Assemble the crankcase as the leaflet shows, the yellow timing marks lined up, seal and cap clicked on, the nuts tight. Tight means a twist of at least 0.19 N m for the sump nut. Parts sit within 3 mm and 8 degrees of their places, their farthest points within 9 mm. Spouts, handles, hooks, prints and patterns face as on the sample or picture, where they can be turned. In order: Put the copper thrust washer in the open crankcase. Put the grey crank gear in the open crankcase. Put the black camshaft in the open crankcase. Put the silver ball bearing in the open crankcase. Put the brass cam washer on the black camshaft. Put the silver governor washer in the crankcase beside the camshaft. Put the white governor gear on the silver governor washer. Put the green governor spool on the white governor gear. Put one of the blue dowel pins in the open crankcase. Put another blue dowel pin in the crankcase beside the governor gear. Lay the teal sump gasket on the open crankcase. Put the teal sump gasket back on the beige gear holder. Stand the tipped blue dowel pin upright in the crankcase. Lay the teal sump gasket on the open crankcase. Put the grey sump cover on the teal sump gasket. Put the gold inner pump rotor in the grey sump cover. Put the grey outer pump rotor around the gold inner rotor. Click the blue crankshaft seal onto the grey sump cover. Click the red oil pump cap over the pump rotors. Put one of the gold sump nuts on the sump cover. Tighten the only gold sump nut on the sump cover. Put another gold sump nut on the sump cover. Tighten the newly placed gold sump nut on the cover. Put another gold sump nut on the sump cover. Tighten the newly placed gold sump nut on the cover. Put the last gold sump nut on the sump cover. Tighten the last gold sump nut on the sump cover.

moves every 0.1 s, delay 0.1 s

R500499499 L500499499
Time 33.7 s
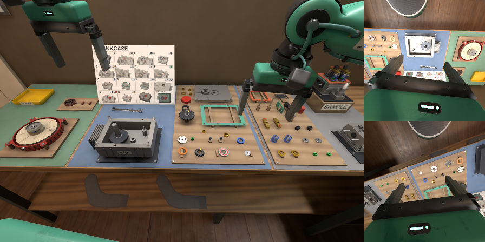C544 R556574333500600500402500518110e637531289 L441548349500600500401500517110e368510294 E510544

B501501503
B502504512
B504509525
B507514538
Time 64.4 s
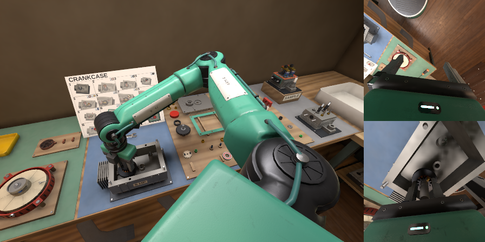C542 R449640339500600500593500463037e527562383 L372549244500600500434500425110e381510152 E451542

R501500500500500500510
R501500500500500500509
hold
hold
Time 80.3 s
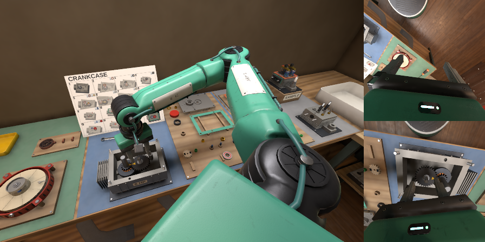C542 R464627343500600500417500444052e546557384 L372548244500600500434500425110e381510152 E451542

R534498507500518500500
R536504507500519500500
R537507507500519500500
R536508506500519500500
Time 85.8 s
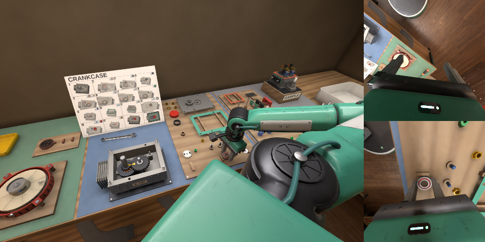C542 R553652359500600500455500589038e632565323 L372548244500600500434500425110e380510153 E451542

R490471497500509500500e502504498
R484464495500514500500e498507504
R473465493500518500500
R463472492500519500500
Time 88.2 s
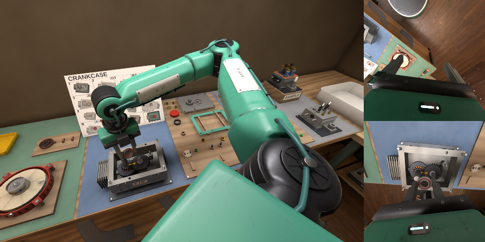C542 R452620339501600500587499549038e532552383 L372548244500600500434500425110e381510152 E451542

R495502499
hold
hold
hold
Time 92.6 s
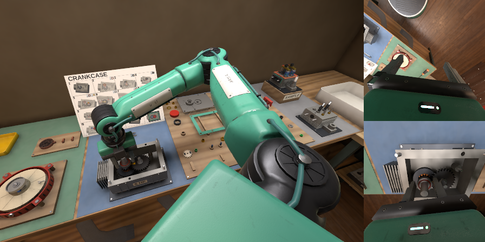C542 R449634339500600500589500545046e528559383 L372548244500600500434500425110e381510152 E451542

R502492499
R501491500
R500492500
R501494500
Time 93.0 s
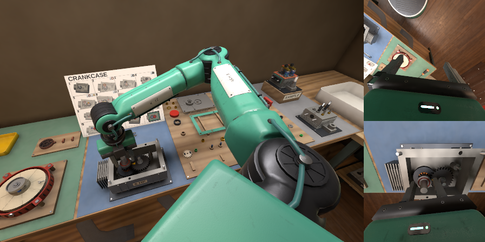C542 R450632339500600500589500545046e529558383 L372548244500600500434500425110e381510152 E451542

hold
hold
hold
R500500499500500500475
hold
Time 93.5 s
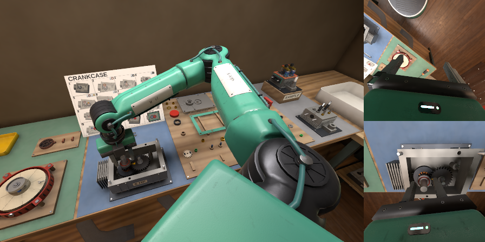C542 R450631339500600500589500545046e529557383 L372548244500600500434500425110e381510152 E451542

R501499500
hold
R501501500
R501504499
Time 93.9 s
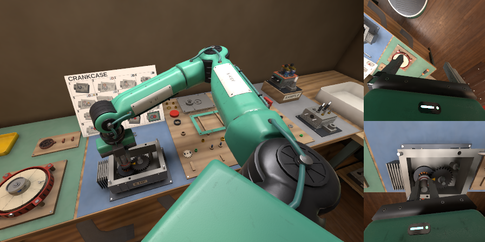C542 R450631339500600500589500545021e529557383 L372548244500600500434500425110e381510152 E451542

R501507499
R501509500
R501514500
R501518500
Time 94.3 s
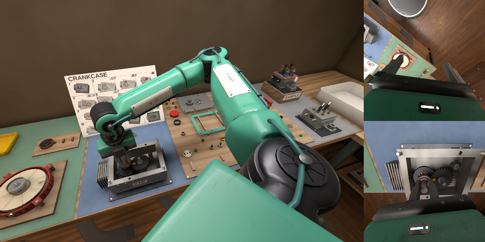C542 R449632339500600501589500545021e528558384 L372548244500600501434500425110e380510153 E451542

R501521500
R501520500
R501514500
R502509500
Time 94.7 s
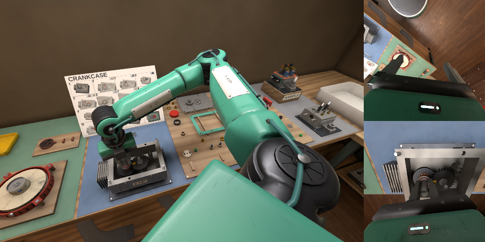C542 R449635340500600501589500545021e527560384 L372548244500600501434500425110e380510153 E451542

R502503500
R502497500
R501495500
R502495499e500495500
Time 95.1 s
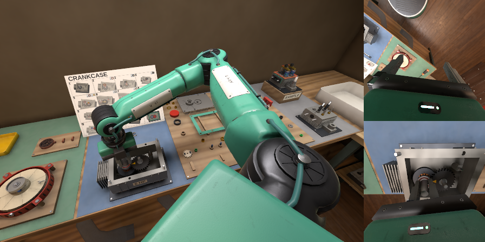C542 R450634339501600500589499545021e529559383 L372548244500600500434500425110e381510152 E451542

R502497499
hold
hold
hold
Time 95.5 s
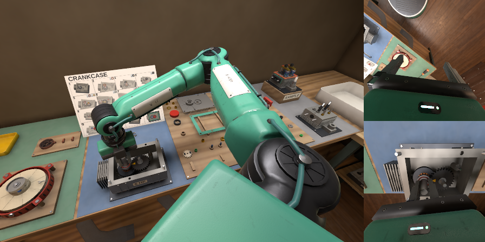C542 R450633339500600500589500545021e529558383 L372548244500600500434500425110e381510152 E451542

R501491500500500500514
R501481500
R502470501
R504465503500502500500
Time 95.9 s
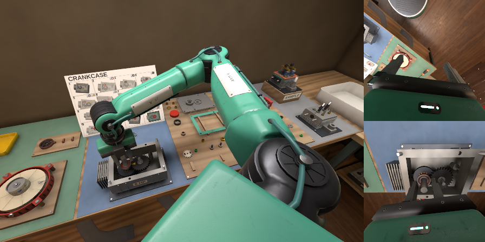C542 R450629339500600500589500545035e530555383 L372548244500600500434500425110e381510152 E451542

R507469508500505500500
R511478514500509500500
R519490524499513499500e528496501
R525500533499516499500e537502501
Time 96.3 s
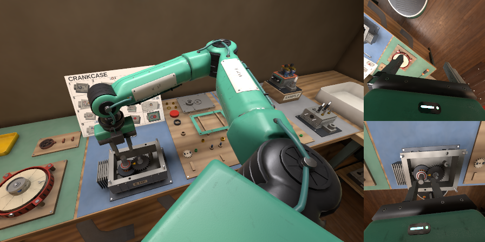C542 R453617344500600500593500537035e538552383 L372548244500600500434500425110e381510152 E451542

R528506539499518500500e540506499
R529510540499519500500e542508498
R529511539498519500500e539508496
R529512539499519500500
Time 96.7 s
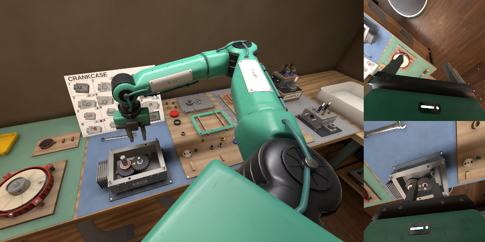C542 R463620357500600498599500515035e551553383 L372548244500600500434500425110e381510152 E451542

R528512539499519500500
R528512539499519500500
R528512539499520500500
R528512539499519500500
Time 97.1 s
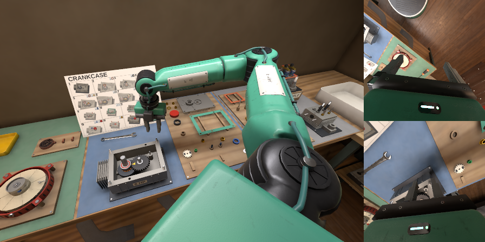C542 R476626376499600495599500483035e570558379 L372548244500600500434500425110e381510152 E451542

R528512539499519500500
R528511539499519501500
R528511539499519501500e518501492
R527512539499519501500
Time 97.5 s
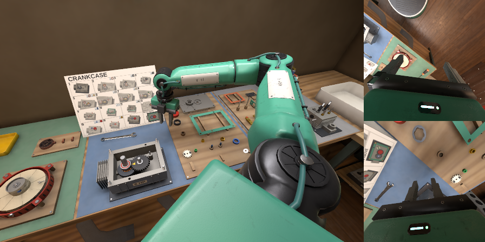C542 R488631393497600494590500456035e580561375 L372548244500600500434500425110e381510152 E451542

R523512541500519500500
R519513543500519500500
R510513545499519501500
R502513547499519501500
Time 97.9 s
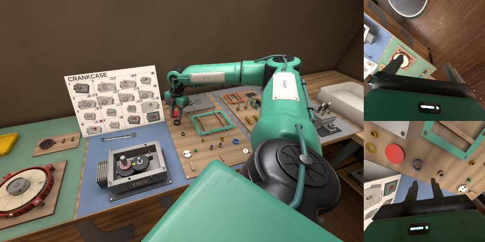C542 R497637411495600493574500433035e581562375 L372548244500600500434500425110e380510152 E451542

R492512546500519501500
R484512545500519501500
R478511543500519501500e458504513
R476511541500519501500e453506513
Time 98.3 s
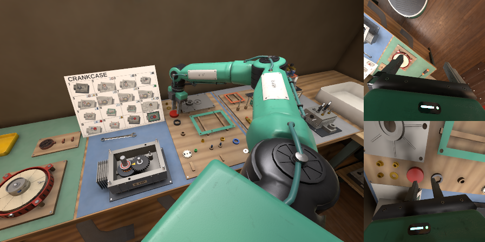C542 R493643430491599494553499415035e568564380 L372548244500600500434500425110e380510152 E451542

R476509537500517501500e455507509
R479508531500514501500e459508506
R485505521501510501500
R491502511501506501500
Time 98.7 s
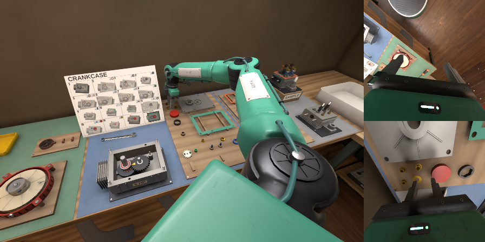C542 R485647445489599495532499405035e552567383 L372548243500600500434500425110e381510152 E451542

R496499504
R499499500
hold
hold
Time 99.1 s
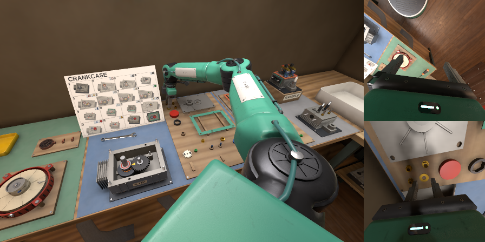C542 R483647448488599496529500404035e550567383 L372548243500600500434500425110e381510152 E451542

hold
hold
R500498498
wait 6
R502505500
R503512501
R503513500
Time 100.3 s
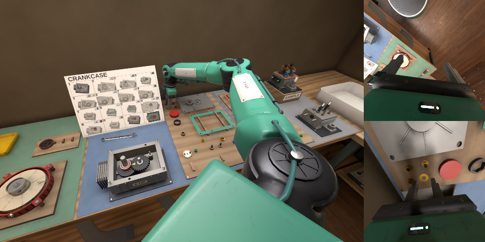C542 R483648448488599497529500404035e550568383 L372548243500600500434500425110e381510152 E451542

R501509500
hold
hold
hold
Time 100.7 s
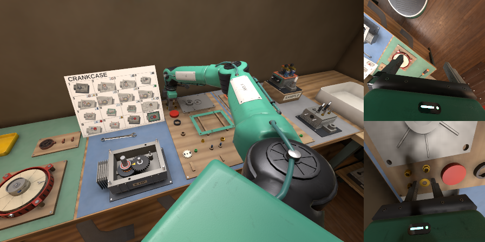C542 R484653448488599496529500404035e549570383 L372548243500600500434500425110e381510152 E451542

R501499499500500500465
hold
hold
hold
